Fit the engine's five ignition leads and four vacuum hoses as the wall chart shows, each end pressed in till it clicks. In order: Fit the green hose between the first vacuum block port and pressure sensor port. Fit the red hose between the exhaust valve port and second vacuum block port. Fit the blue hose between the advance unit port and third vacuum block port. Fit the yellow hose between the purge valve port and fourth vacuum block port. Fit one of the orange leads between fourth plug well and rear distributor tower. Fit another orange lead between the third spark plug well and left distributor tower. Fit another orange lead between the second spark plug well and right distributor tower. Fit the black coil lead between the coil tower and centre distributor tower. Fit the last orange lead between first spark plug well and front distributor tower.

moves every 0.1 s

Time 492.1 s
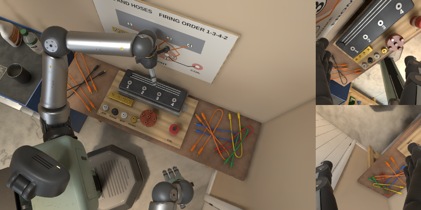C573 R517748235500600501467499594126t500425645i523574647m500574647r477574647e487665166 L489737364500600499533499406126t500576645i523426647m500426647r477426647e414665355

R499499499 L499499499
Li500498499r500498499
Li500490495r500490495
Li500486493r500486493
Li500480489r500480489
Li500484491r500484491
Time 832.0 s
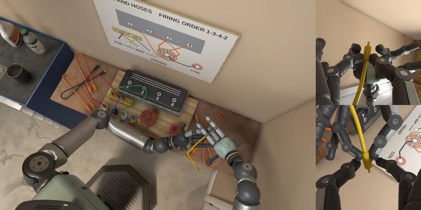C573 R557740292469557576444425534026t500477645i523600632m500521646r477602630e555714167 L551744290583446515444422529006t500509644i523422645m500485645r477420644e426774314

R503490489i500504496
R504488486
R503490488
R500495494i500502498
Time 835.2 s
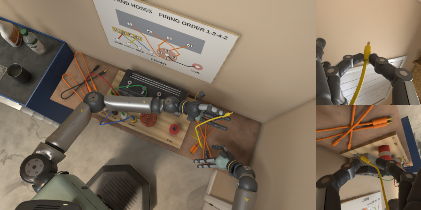C573 R567791277459574553421500439026t500477645i523599632m500521646r477603629e555719173 L561715304580450467458414527006t500509644i523422645m500485645r477422645e426745327

hold
hold
hold
hold
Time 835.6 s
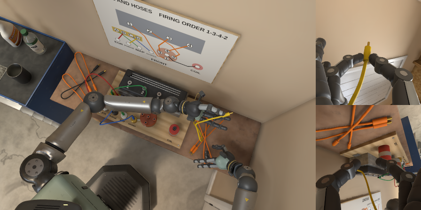C573 R567791277459574553421500439026t500477645i523599632m500521646r477603629e555719173 L561715304580450467458414527006t500509644i523422645m500485645r477422645e426745327

hold
hold
hold
hold
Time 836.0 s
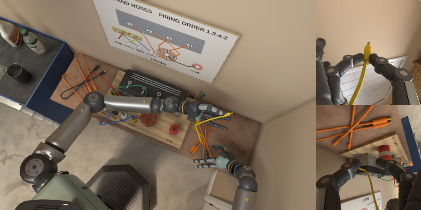C573 R567791277459574553421500439026t500477645i523599632m500521646r477603629e555719173 L561715304580450467458414527006t500509644i523422645m500485645r477422645e426745327

hold
hold
hold
hold
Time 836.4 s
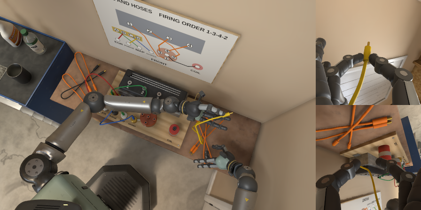C573 R567791277459574553421500439026t500477645i523599632m500521646r477603629e555719173 L561715304580450467458414527006t500509644i523422645m500485645r477422645e426745327

hold
hold
hold
hold
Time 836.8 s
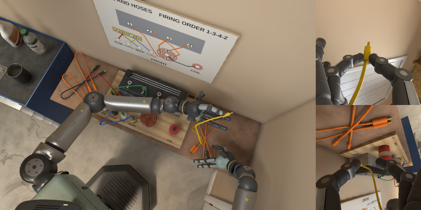C573 R567791277459574553421500439026t500477645i523599632m500521646r477603629e555719173 L561715304580450467458414527006t500509644i523422645m500485645r477422645e426745327

hold
hold
hold
hold
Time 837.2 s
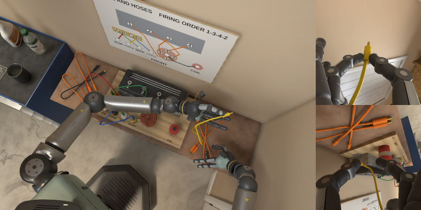C573 R567791277459574553421500439026t500477645i523599632m500521646r477603629e555719173 L561715304580450467458414527006t500509644i523422645m500485645r477422645e426745327

hold
hold
hold
hold
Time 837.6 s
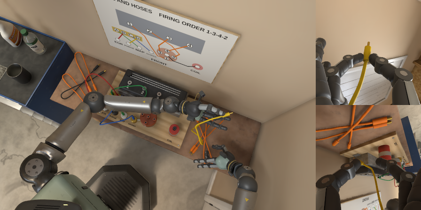C573 R567791277459574553421500439026t500477645i523599632m500521646r477603629e555719173 L561715304580450467458414527006t500509644i523422645m500485645r477422645e426745327

hold
hold
hold
hold
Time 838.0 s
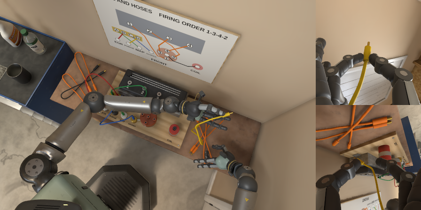C573 R567791277459574553421500439026t500477645i523599632m500521646r477603629e555719173 L561715304580450467458414527006t500509644i523422645m500485645r477422645e426745327

hold
hold
R497503504503500496500
R495508508507500491500e501505491
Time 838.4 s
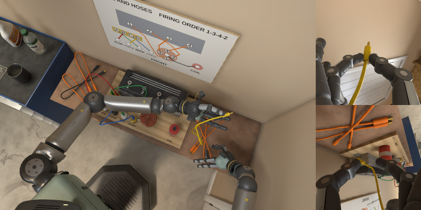C573 R567792278461574554421502439026t500477645i523599632m500521646r477603629e555719173 L561715304580450467458414527006t500509644i523422645m500485645r477422645e426745327

R493513511510501487500e501509486
R493514513512502485500e500512487
R492514516514501484500
R491512516514501483500
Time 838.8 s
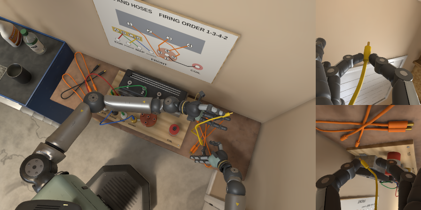C573 R565798284477571567423529443026t500477645i523599632m500521646r477603629e556723166 L561715304580450467458414527006t500509644i523422645m500485645r477422645e426745327

R491509516514502483500
R491506516514502483500
R490503516513501484500
R489501517513501484500
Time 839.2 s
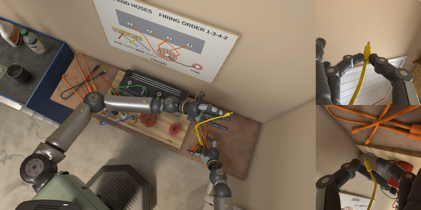C573 R562801291495560580433558453026t500477645i523599632m500521646r477603629e555729163 L561715304580450467458414527006t500509644i523422645m500485645r477422645e426745327

R488501517513501483500
R486501517513501484500
R487500514512501487500e500514510
R489500510509501489500
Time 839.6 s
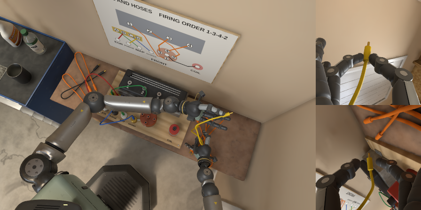C573 R557801299508544589449579466026t500477645i523599632m500521646r477603629e555736166 L561715304580450467458414527006t500509644i523422645m500485645r477422645e426745327

R493499505505501493500
hold
R499499500
hold
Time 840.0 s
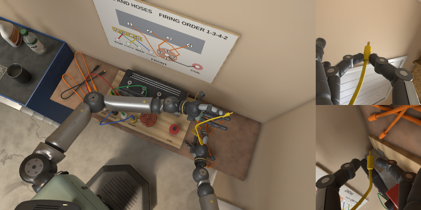C573 R556801300511539591453583470026t500477645i523599632m500521646r477603629e555737167 L561715304580450467458414527006t500509644i523422645m500485645r477422645e426745327

R498499501500499501500
R493500507500497504500
R489500513500495507500
R488500515500496505500
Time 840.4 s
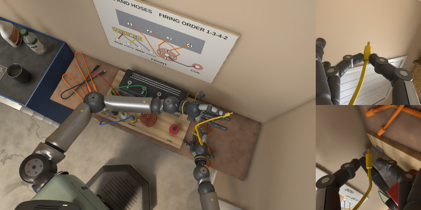C573 R554802303505540592450580468026t500477645i523599632m500521646r477603629e556738170 L561715304580450467458414527006t500509644i523422645m500485645r477422645e426745327

R490499512500498502500
R493498506500499501500
R497498502
hold
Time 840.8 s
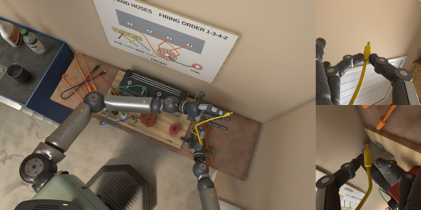C573 R551802307502540592449579467026t500477645i523599632m500521646r477603629e556738173 L561715304580450467458414527006t500509644i523422645m500485645r477422645e426745327

hold
R499499499t500502500m500499500
R499500498t500505500m500496500
Rt500505500
Rt500505500m500496500
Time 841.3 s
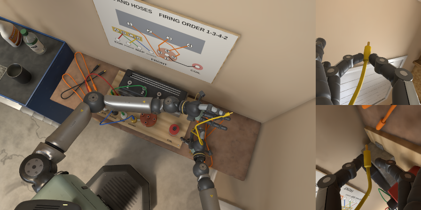C573 R551802306502540592449579467020t500480645i523599632m500518646r477603629e556738172 L561715304580450467458414527006t500509644i523422645m500485645r477422645e426745327

Rt500505500m500496500
Rt500505500m500496500
Rt500505500m500496500
Rt500505500m500496500
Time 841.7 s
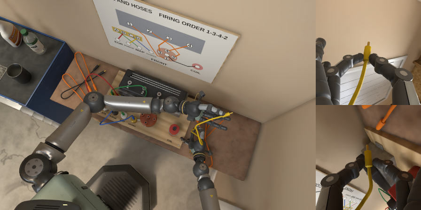C573 R551802306502540592449579467011t500485645i523599632m500514646r477603629e556738172 L561715304580450467458414527006t500509644i523422645m500485645r477422645e426745327

Rt500501500m500499500
Rt500516492i500502499m500476488r500497503
Rt500530481i500499501m500456468r500494505
Rt500539470i500495504m500447450
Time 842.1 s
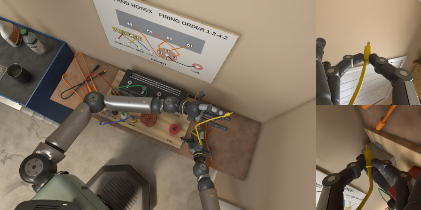C573 R551802306502540592449579467006t500488644i523600632m500512646r477601631e556738172 L561715304580450467458414527006t500509644i523422645m500485645r477422645e426745327

Ri500494505r500494505
Rt500537472i500493505r500494505
Rt500536473i500494505r500494505
Rt500536474i500495504r500493505
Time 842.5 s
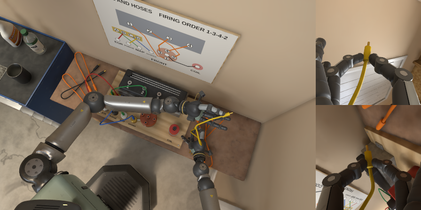C573 R551802306502540592449579467004t500490643i523592638m500512645r477594637e556738172 L561715304580450467458414527006t500509644i523422645m500485645r477422645e426745327

R499491500i500494504 L492500501500501502500
R499476500i500496502 L479504505498503506500
R497461499i500499501r500497502e501481494 L464504509496505512500
R493450495499500501500e501475490 L454500510494506517500t500479488m500531483
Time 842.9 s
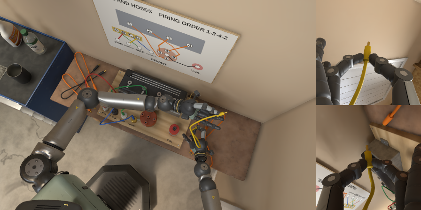C573 R552793306502540592448579467004t500490643i523584643m500512645r477589640e556734170 L554717306583457465467411532006t500509644i523422645m500485645r477422645e416741333

R487445489496501507500e500471485 L449494511493507521500t500475485m500536478e469487513
R481447480491504518500e498470482 L448494511491508526500t500471482m500541473e440464518
R476449475486506528500 L447493512490507529500t500468478m500545466
R472452470481509534500 L448494512490505530500t500466475m500549461
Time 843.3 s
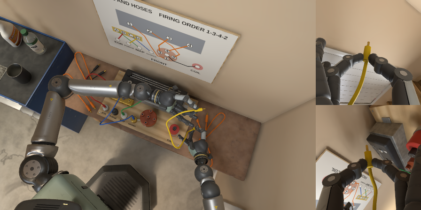C573 R544771299496550587430560462004t500490643i523587641m500512645r477587641e555721162 L532716310590484460504411545005t500508644i523422645m500485645r477422645e389727340

R470457468479511534500 L450499511489503531500t500463471m500552454
R471461469479512530500 L451497511489501530500
R473466472481511525500e495474501 L450498511489500530500
R477471477485509519500 L449498511490498530500
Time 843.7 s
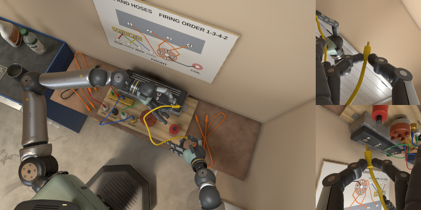C573 R532754285483568572407513466004t500490643i523588641m500512645r477587641e553710159 L510716315589517458541430558005t500508643i523422645m500485645r477422645e369716338

R483479483490506512500 L449498511491496529500e473476490
R491489491m500447450 L453498509492496525500e478478490
L459500508494496520500
L467500507496497515500
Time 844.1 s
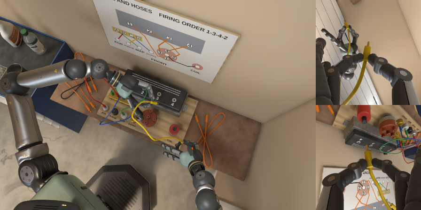C573 R527749281479572567404500471004t500490643i523588641m500512645r477587641e552706159 L490717320581543460558456569005t500507643i523422645m500485645r477422645e357707334

L476500505498498510500
L488499502499499505500
Lt500465473m500551457r500501500
Lt500469478i500502501m500546465r500502501
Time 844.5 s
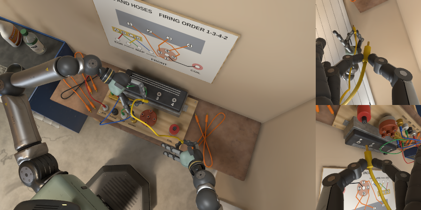C573 R527749281479572566405500470004t500490643i523588641m500512645r477587641e552706159 L483717321577550460560464571005t500508643i523422645m500485645r477422645e354706333

Lt500473483i500505502m500541473r500505502
Lt500478488m500534481r500505502
Lt500483491i500502501m500528486r500503501
L500499498r500500499
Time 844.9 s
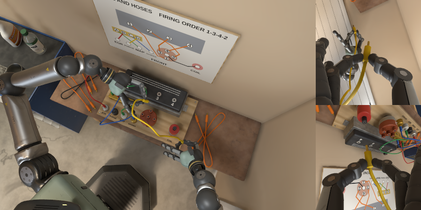C573 R527749281479572566405500470004t500490643i523588641m500512645r477587641e552706159 L483717321577550460560464571006t500508644i523426647m500485645r477427647e355706333

L501499498i500498499r500497499
hold
hold
Lt500482490i500498499r500498499
Rt500535475m500447449
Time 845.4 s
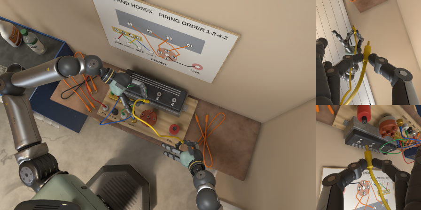C573 R527749281479572566405500470004t500490643i523588641m500512645r477587641e552706159 L484717321577550460560464571006t500508644i523424646m500485645r477424646e355706333

B496505502
B488516507
B478529512
B471538516
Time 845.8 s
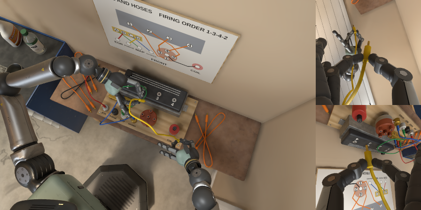C573 R520750283477571566405499468004t500490643i523588641m500512645r477587641e545706162 L476717323577551462559464572006t500508644i523423646m500485645r477423645e344706332

B466544519
B464546520
B466544519
B471537517
